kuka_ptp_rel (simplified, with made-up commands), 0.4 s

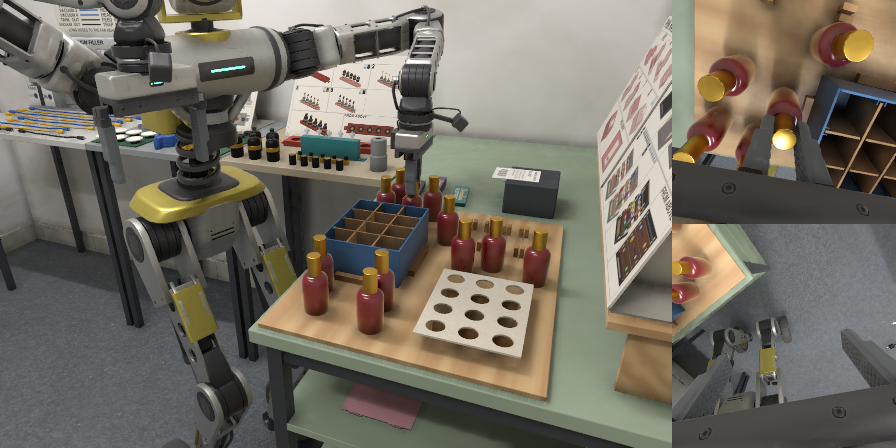R joints -15 128 32 126 -53 78 -132, 318 -249 270, 0 0 -100, 0 -100 0, 110. L joints 108 63 -117 124 -90 76 -99, 355 251 106, 0 0 -100, 38 -93 0, 21. Torso joints 392. Base. Camera 960 -537 478, -66 62 -42, 69 72 -3

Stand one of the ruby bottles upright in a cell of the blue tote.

R: PTP_REL {A1 -0.10, A2 0.06, A3 0.01, A4 -0.09, A5 0.00, A6 -0.03, A7 -0.05}
L: PTP_REL {A1 10.86, A2 -1.67, A3 4.63, A4 -2.27, A5 12.53, A6 9.31, A7 -1.66}
L: GRIP(0.0)
